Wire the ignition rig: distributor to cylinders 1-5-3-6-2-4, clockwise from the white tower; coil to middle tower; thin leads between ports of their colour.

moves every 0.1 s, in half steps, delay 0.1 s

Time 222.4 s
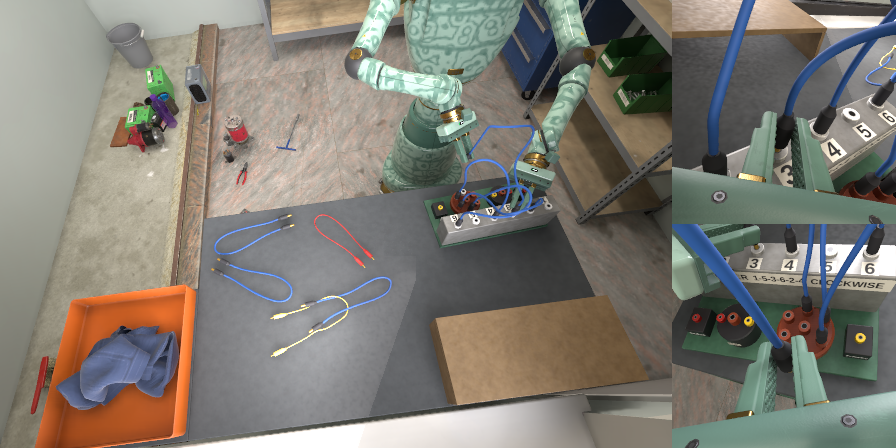C563 R587711409538568437415500448015e505680484 L614720370455534417412500548014e673687477

L502518502504500499500
L502520502505500497500
L502520502507500497500
L502524502
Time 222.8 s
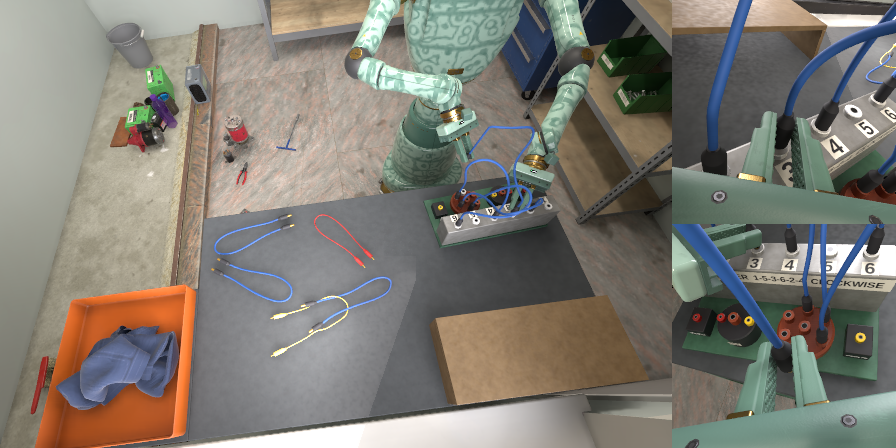C563 R588711409538568437415500448015e505680484 L614721369455534417412500548014e672687477

L504528503507498497500
L503532505509498495500
L503536505
L503540505511500496500
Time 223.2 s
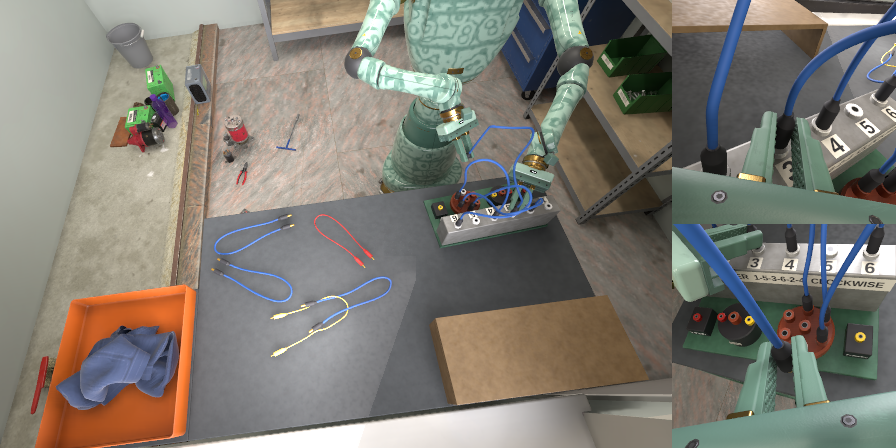C563 R587711410538567437415500448015e505680484 L614722369455534417412500548014e671686477

L503538505
L503542505511498494500
L503548505
L503552505514498492500
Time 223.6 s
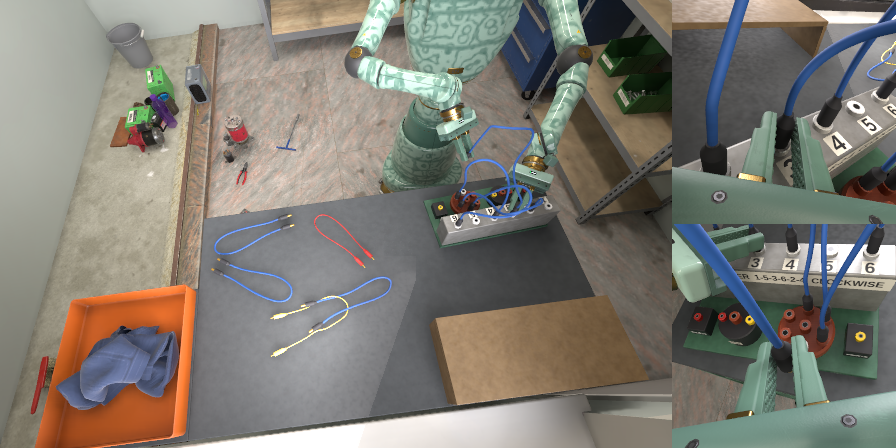C563 R587711410538567437415500448015e505680484 L614723369455535418412500548014e670685476

L501506494502500500500
hold
R501502494
hold
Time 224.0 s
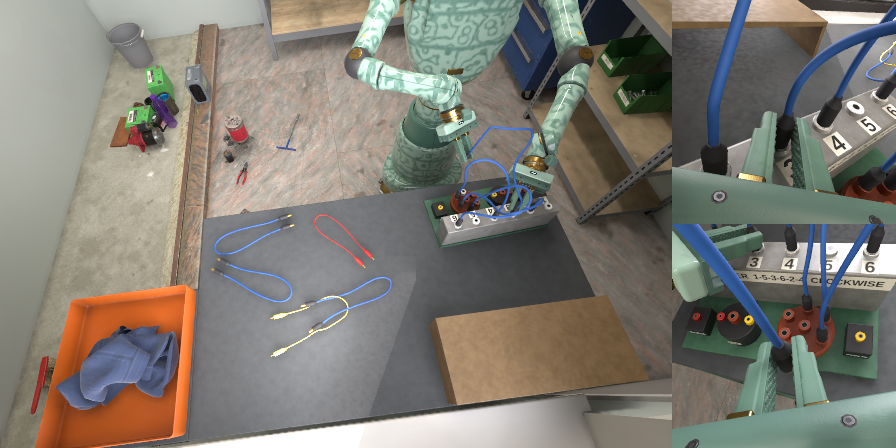C563 R588711409538568437415500448015e505680484 L614723369454535418413499549014e672686477

hold
hold
L501502494498498500500
L501498494
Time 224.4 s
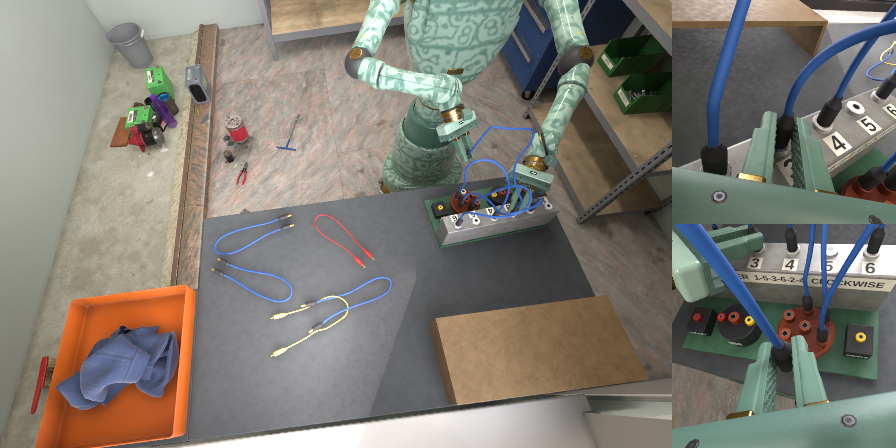C563 R588711409538567437415500448015e505680484 L614723369454535418413499548014e671685476

L499498494498500500500
hold
hold
hold
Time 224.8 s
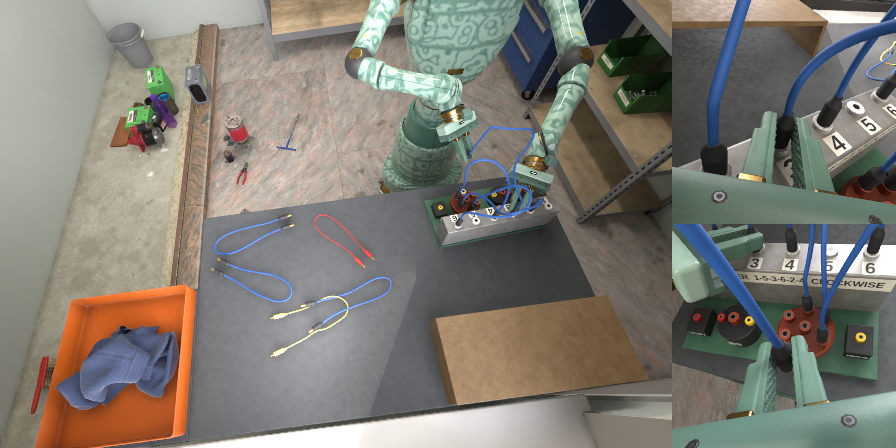C563 R588711409538568437415500448015e505680484 L614723369454535418412499548014e671686477

L500500498500500500500
hold
hold
hold
L500500500
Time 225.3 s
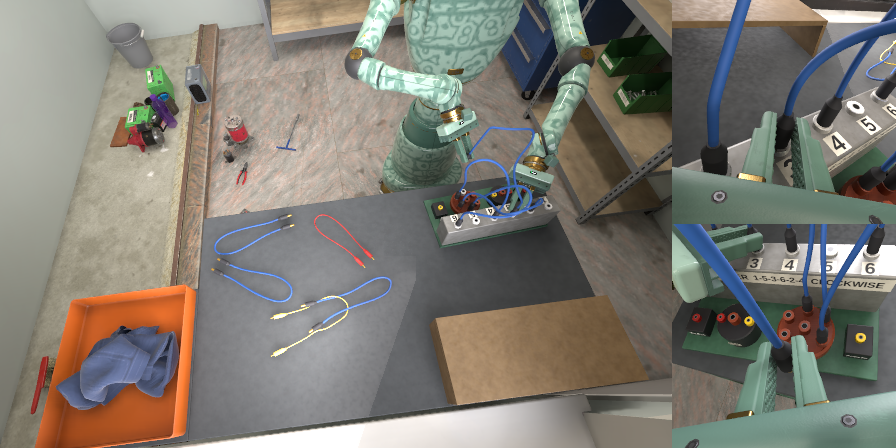C563 R588711409538568437415500448015e505680484 L614723369454535418413499549014e672686477

hold
hold
hold
L500500500500500500510
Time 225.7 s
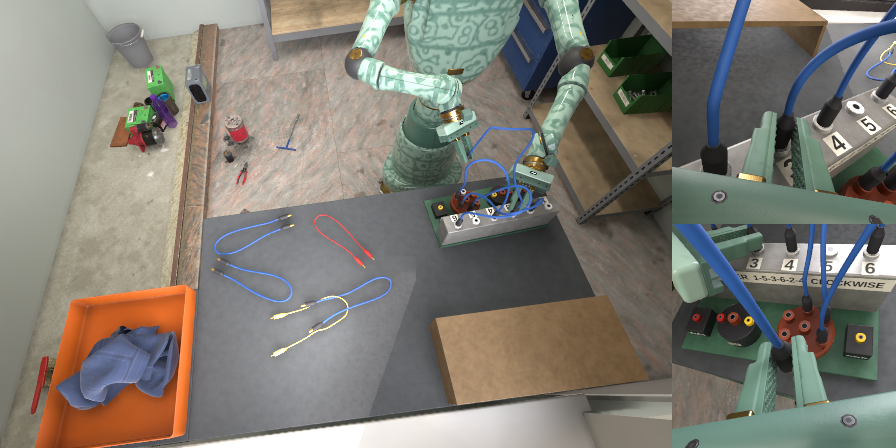C563 R588711409538568437415500448015e505680484 L614723369454535418413499549014e672686477

L500500500500500500508
hold
hold
L501500506
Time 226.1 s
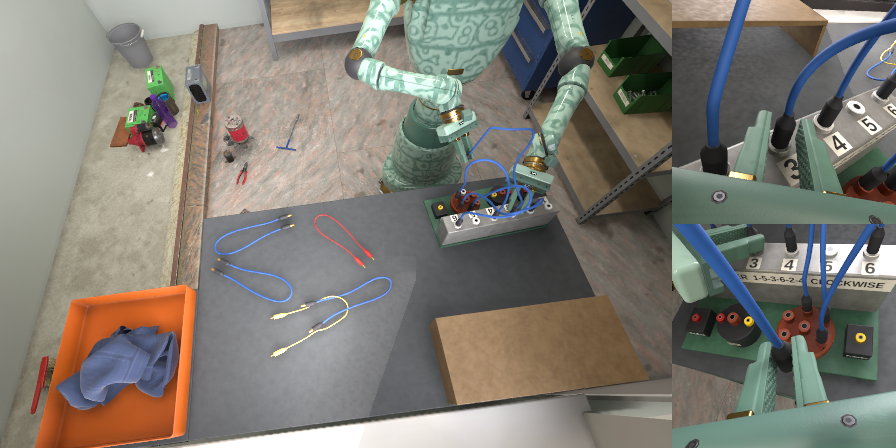C563 R588711409538568437415500448015e505680484 L614723369454535418413499549022e672686477

L510498522498500500500
R503504496 L524494539
R516520478496500497500 L536482559
R528538454491500494500 L540468574
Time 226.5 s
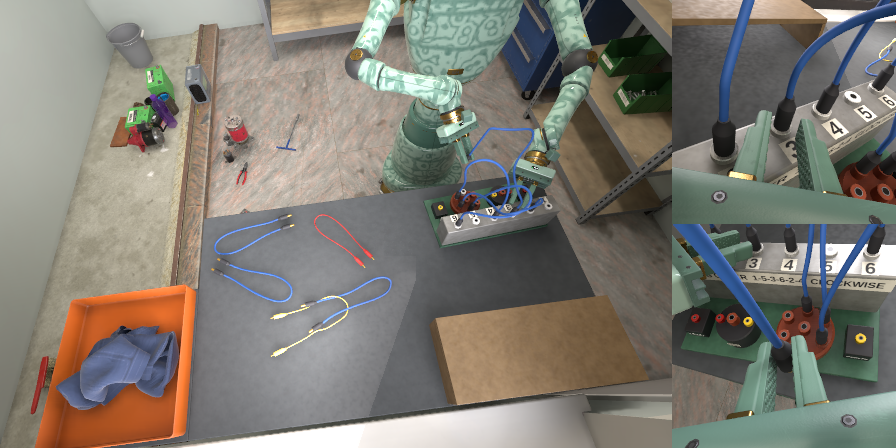C563 R588712408539567437415500448015e506680484 L618722375455534418412500548022e678691480

R538552432487500494500 L538444574
R544560424485500491500 L530426560e576478529
R538554435485500491500 L518422538500500500500e551464511
R527542450489500494500 L507426517e529462499
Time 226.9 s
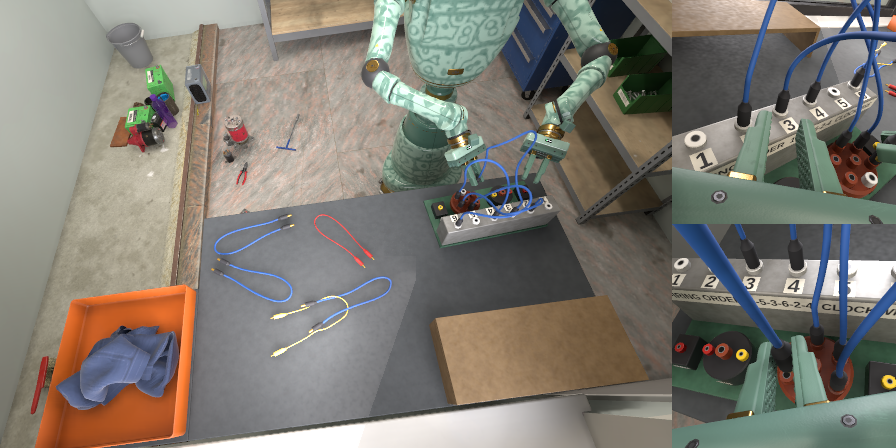C563 R597724393543560432415501447015e519688482 L626709389455534417412500548022e697693489

R516528468492500497500 L499442506e514468492
R509518485 L498462502e507476493
R503508494 L500480502
L500492502
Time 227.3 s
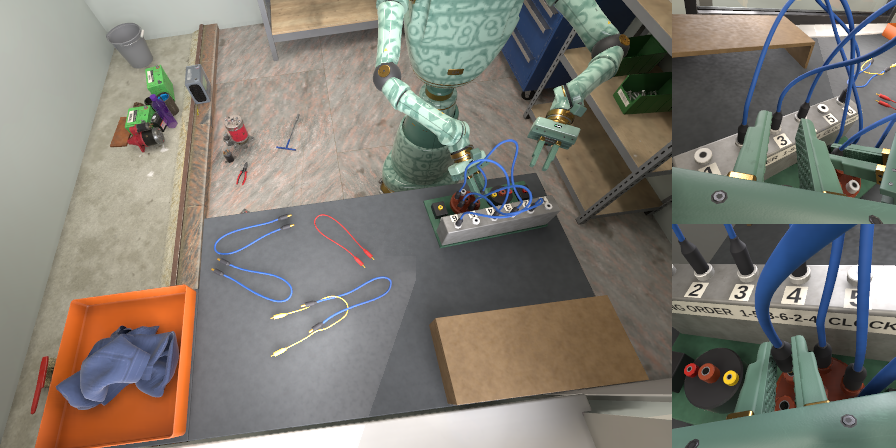C563 R600730387544555429415500447015e528692481 L626698391455534417412500548022e701686489

hold
hold
hold
hold
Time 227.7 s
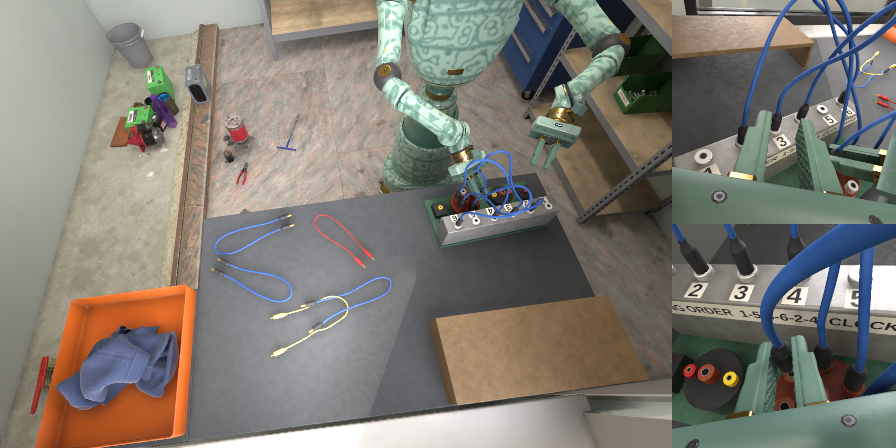C563 R600730387544555429415500447015e529692481 L626698391455534417412500548022e701686488

R500502500
R500506500
R500508500498500500500
R500510500
